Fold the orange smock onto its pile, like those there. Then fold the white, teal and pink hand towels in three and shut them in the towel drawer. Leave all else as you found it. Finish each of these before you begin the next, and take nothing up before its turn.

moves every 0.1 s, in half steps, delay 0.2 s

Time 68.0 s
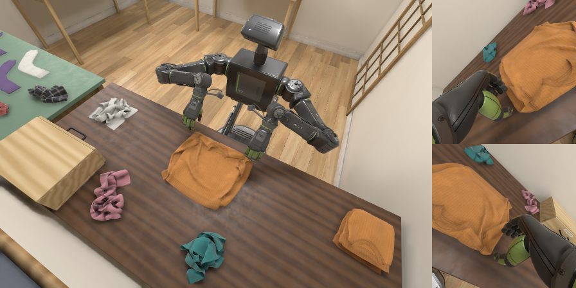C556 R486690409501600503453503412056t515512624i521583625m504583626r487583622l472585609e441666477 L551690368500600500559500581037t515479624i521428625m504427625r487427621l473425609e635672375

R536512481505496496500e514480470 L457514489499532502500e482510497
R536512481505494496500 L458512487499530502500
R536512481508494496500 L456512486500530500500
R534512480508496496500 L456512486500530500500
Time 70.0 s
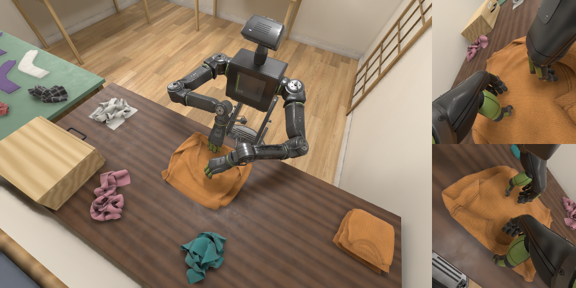C556 R517709391508597525468526409060t515509624i521584625m504584625r487585622l472587609e460669447 L512711354500600500600500501037t515479624i521428625m504427625r487427621l473425609e605683373

L500504500
hold
R499498502
hold
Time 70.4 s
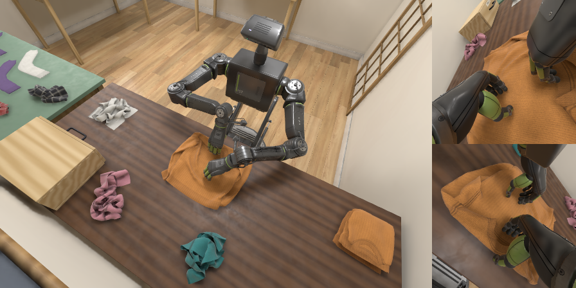C556 R518712391508597524468526409060t515509624i521584625m504584625r487585622l472587609e461671447 L511715353500600500600500501037t515479624i521428625m504427625r487427621l473425609e605685374

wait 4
L499498502
R502500501
L499500502
R500500503
R500500503 L502502501
R500502503
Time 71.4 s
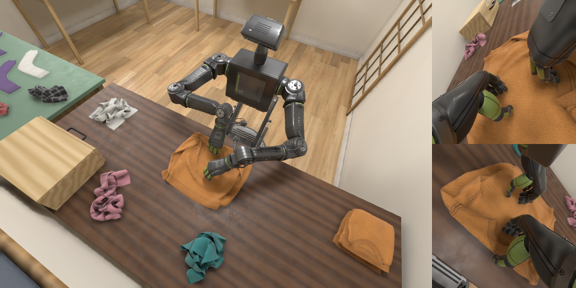C556 R518712391508597524468526409060t515509624i521584625m504584625r487585622l472587609e461672447 L511715353500600500600500501037t515479624i521428625m504427625r487427621l473425609e605685374

L500500503
R500500503 L500500503
R500500503
R500502503 L500500500
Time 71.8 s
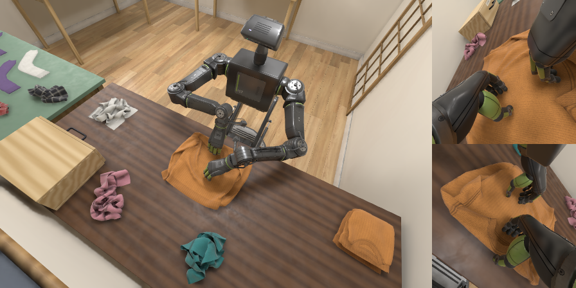C556 R518713391508597524468526409060t515509624i521584625m504584625r487585622l472587609e461672447 L511716353500600500600500501037t515479624i521428625m504427625r487427621l473425609e605685374

L499502502
R500500503
R500500503 L500500503
hold
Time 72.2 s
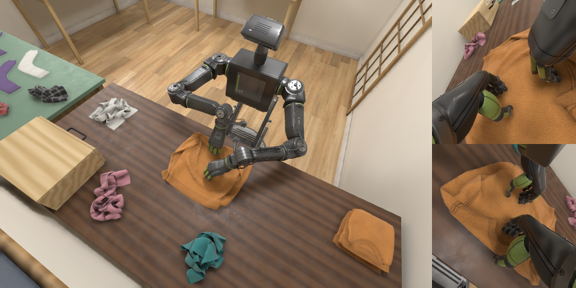C556 R518713391508597524468526409060t515509624i521584625m504584625r487585622l472587609e460672447 L511716353500600500600500501037t515479624i521428625m504427625r487427621l473425609e605686374

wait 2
R499500504501498498500
R501500506m501500500
R503500507 L500500503
R504500508
R505500513 L502500501
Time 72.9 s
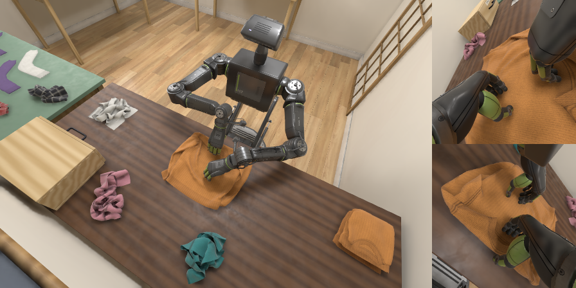C556 R518713391509597524468526409060t515509624i521585625m504584625r487585622l472587609e460672447 L511717353500600500600500501037t515479624i521428625m504427625r487427621l473425609e605686374

R509500519
R511500523 Lm500501500
R513500524i501498500
R513500524
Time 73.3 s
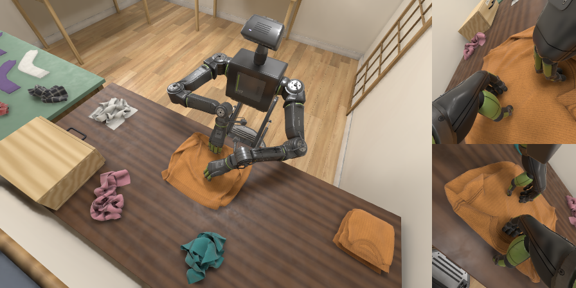C556 R519713393508597524468526409061t515509624i521585625m505585625r487585622l472587609e460672448 L511717353500600500600500501037t515479624i521428625m504427625r487427621l473425609e605686374

R513500524m499499499 Lt500500501
R513500524 Lm499500500
R513500524
R513500524m500500501
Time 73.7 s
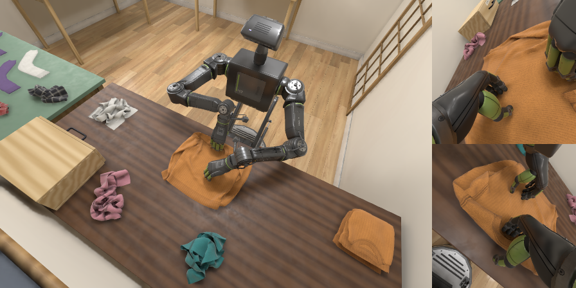C556 R522713399508597524468526409060t515509624i522585625m504584625r487585622l472587609e460673448 L511717353500600500600500501036t515479624i521428625m504428625r487427621l473425609e605686374

R514500525i499496501
R513498524
R513500524
R514500522i500496500 Li501499500m501500500
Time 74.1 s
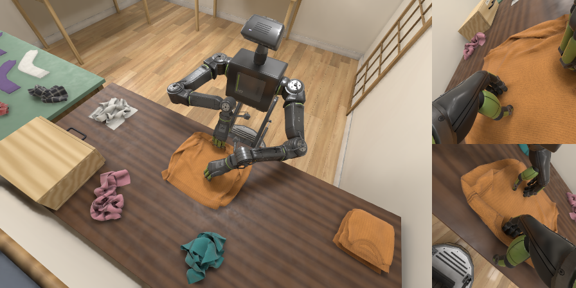C556 R524713403509597524468526409061t515509624i522586625m504584625r487585622l472587609e460673448 L511717353500600500600500501035t515478625i521428625m503428625r487427621l473425609e605686374

R514500522e498494499
R513500524e498484499
R511500523e498482499 L499500502t499501499i500499500
R513500524e502488497
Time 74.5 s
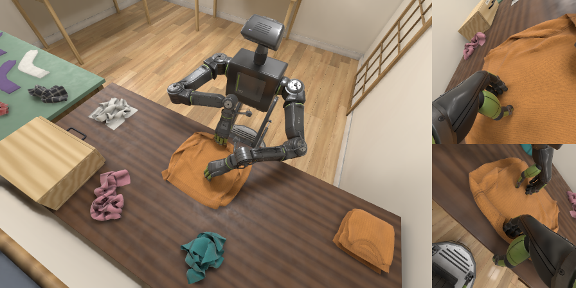C556 R527713407508597524468526409060t515509624i521583626m504584626r487585622l472587609e460672447 L512717353500600500600500501035t515478625i522428625m504428625r487427621l473425609e605686374

R513500524m500500499
R513500524i500499499 Li499498500m500499501
R513500524e502488497
R513500524e502478497
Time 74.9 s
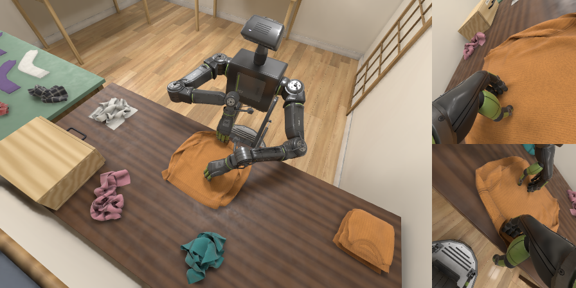C556 R529713412508597524468526409060t515509624i521583626m504585625r487585622l472587609e460669447 L511717353500600500600500501036t515479624i522428625m504428625r487427621l473425609e605686374

R512500521i500499500e500482497 Lt500500501
R512500521e503490495 Lt500498500i500501500m500501500r500506500l500506500
R511500523i500500501m500500501 Lt501493499i500503500m500502499
R508500516 Lt501491498i500504499m500503499
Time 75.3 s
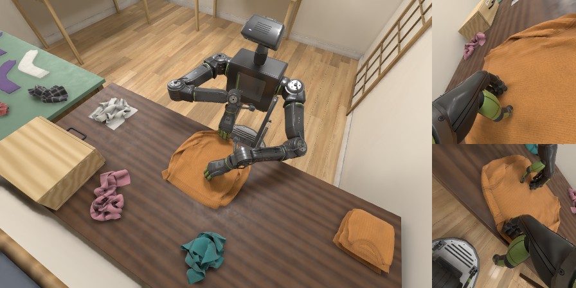C556 R532713416508597524468526409060t515509624i521583625m504585625r487585622l472587609e461666446 L511717353500600500600500501037t515479624i521427625m504429625r487427621l473425609e605686374

Rm500499501 Lt500494500i500503500r500503500l500503500
R500500503i501499500 Lt500499500i500501500
Lt499502501r500502500l500502500
Lm500501500r500502500l500502500
